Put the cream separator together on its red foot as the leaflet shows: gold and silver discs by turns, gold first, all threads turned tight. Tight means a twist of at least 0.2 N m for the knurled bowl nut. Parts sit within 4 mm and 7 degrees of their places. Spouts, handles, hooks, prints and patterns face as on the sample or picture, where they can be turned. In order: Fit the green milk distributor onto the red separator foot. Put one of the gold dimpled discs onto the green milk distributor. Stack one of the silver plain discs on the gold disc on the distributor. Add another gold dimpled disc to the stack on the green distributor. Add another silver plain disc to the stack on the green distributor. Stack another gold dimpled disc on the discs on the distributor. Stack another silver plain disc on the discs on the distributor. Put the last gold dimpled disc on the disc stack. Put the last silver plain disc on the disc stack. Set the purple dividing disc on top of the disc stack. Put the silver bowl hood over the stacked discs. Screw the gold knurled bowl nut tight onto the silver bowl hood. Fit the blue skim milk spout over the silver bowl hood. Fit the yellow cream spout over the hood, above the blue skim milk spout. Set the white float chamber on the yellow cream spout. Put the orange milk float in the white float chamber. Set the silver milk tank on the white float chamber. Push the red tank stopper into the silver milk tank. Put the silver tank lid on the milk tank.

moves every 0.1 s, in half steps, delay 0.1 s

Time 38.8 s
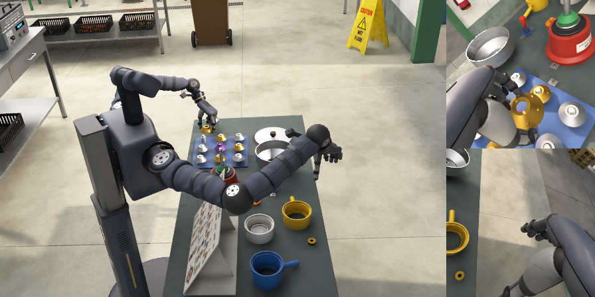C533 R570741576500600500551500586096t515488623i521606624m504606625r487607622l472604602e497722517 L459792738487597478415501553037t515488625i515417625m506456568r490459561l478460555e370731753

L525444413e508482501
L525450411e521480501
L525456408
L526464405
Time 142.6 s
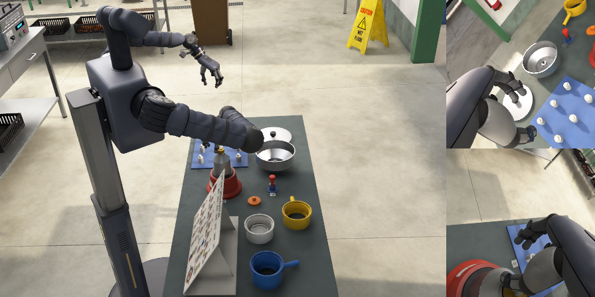C533 R468778677500600500430500571043t521519625i524577626m507577625r490541566l479539560e509714587 L468741754499600497410500543047t515485624i524422626m506422626r490460566l479461560e373677753

R523502517t491500499
R528502511t491496500
R531502501t493493501
R528502491t496490501
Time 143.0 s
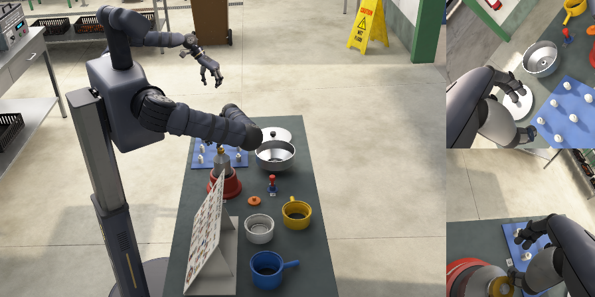C533 R471778680500600500430500571037t513525623i524577626m507577625r490541566l479539560e509714589 L468741755499600497410500543047t515485624i524422626m506422626r490460566l479461560e373677753

R524502482t499489501
R516502478t502489501
R508502474t504490501
R499502473t507493501
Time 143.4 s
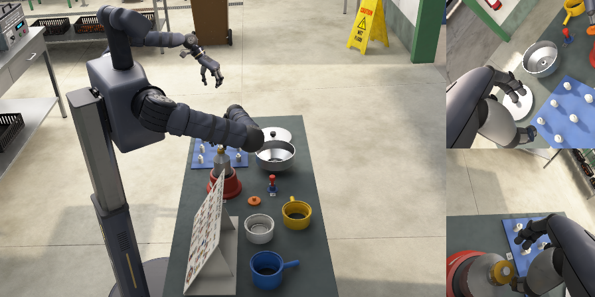C533 R476779677500600500430500571047t508515624i524577626m507577625r490541566l479539560e510714586 L469741755499600497410500543047t515485624i524422626m506422626r490460566l479461560e373677753

R495500474t508497501
R507500472t508500500e507490477
R517498477t505503500
R516498488t501505500
